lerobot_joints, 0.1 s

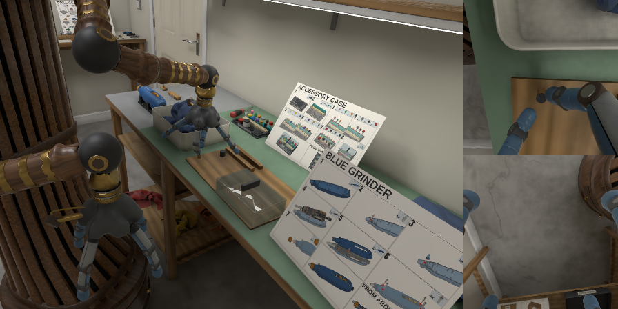R joints 86 37 -104 118 37 -104 -58, 503 -304 56, 0 0 -100, 0 100 0, 195, tips 0 -110 179, 109 0 179, 0 109 179, -109 0 179. L joints -57 72 123 122 -60 -76 -155, 454 272 57, -7 -1 -100, -16 99 0, 24, tips 0 22 179, 146 0 158, 0 -22 179, -146 0 158. Torso joints 456. Base. Camera 903 -734 663, -26 83 -50, 94 34 7
{"right_j1.pos": 85.5, "right_j2.pos": 36.8, "right_j3.pos": -103.6, "right_j4.pos": 117.9, "right_j5.pos": 37.0, "right_j6.pos": -104.4, "right_j7.pos": -58.0, "right_grip.pos": 100, "right_thumb_x.pos": 0.0, "right_thumb_y.pos": -109.6, "right_thumb_z.pos": 178.9, "right_index_x.pos": 109.4, "right_index_y.pos": 0.0, "right_index_z.pos": 179.0, "right_middle_x.pos": 0.0, "right_middle_y.pos": 109.4, "right_middle_z.pos": 179.0, "right_ring_x.pos": -109.4, "right_ring_y.pos": 0.0, "right_ring_z.pos": 179.0, "left_j1.pos": -57.0, "left_j2.pos": 72.1, "left_j3.pos": 122.8, "left_j4.pos": 122.1, "left_j5.pos": -59.8, "left_j6.pos": -75.9, "left_j7.pos": -155.4, "left_grip.pos": 12, "left_thumb_x.pos": 0.0, "left_thumb_y.pos": 21.7, "left_thumb_z.pos": 179.1, "left_index_x.pos": 145.7, "left_index_y.pos": 0.1, "left_index_z.pos": 157.7, "left_middle_x.pos": -0.1, "left_middle_y.pos": -21.6, "left_middle_z.pos": 178.7, "left_ring_x.pos": -145.8, "left_ring_y.pos": 0.2, "left_ring_z.pos": 157.7, "t1.pos": 456.4, "forward.pos": 0.0, "left.pos": 0.0, "turn_left.pos": 0.0}

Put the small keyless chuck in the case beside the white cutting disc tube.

{"right_j1.pos": 85.5, "right_j2.pos": 36.9, "right_j3.pos": -103.5, "right_j4.pos": 118.0, "right_j5.pos": 37.0, "right_j6.pos": -104.5, "right_j7.pos": -58.0, "right_grip.pos": 100, "right_thumb_x.pos": 0.0, "right_thumb_y.pos": -109.6, "right_thumb_z.pos": 178.9, "right_index_x.pos": 109.4, "right_index_y.pos": 0.0, "right_index_z.pos": 179.0, "right_middle_x.pos": 0.0, "right_middle_y.pos": 109.4, "right_middle_z.pos": 179.0, "right_ring_x.pos": -109.4, "right_ring_y.pos": 0.0, "right_ring_z.pos": 179.0, "left_j1.pos": -58.0, "left_j2.pos": 69.8, "left_j3.pos": 122.9, "left_j4.pos": 120.9, "left_j5.pos": -58.1, "left_j6.pos": -76.7, "left_j7.pos": -154.0, "left_grip.pos": 12, "left_thumb_x.pos": 0.0, "left_thumb_y.pos": 21.6, "left_thumb_z.pos": 179.1, "left_index_x.pos": 146.0, "left_index_y.pos": 0.1, "left_index_z.pos": 157.8, "left_middle_x.pos": -0.1, "left_middle_y.pos": -21.6, "left_middle_z.pos": 178.7, "left_ring_x.pos": -146.4, "left_ring_y.pos": 0.2, "left_ring_z.pos": 157.7, "t1.pos": 455.3, "forward.pos": 0.1, "left.pos": -0.1, "turn_left.pos": 0.0}
